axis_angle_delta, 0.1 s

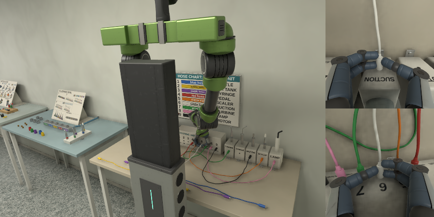R 480 56 45, -2 14 -99, -3 99 14, 6, tips 0 -11 127, 12 11 131, -12 12 130. L 479 338 44, 1 0 -100, 9 100 0, 5, tips 0 11 128, 12 -11 131, -12 -12 131. Base. Camera -838 -574 866, 77 55 -33, 55 -83 -8

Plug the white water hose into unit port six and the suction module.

right position: -0.1 0.0 -0.1; rotation: -0.17 0.96 -0.20 0.6; gripper: 0.0; thumb: 0.0 0.9 -0.5; index: 0.0 -0.9 -0.5; middle: 0.0 -0.9 -0.5
left position: -0.1 -0.1 0.0; rotation: 0.00 0.98 -0.21 0.1; gripper: 0.0; thumb: 0.0 -0.9 -0.5; index: 0.0 0.8 -0.4; middle: 0.0 0.9 -0.5
base: 0.0 0.0 0.0
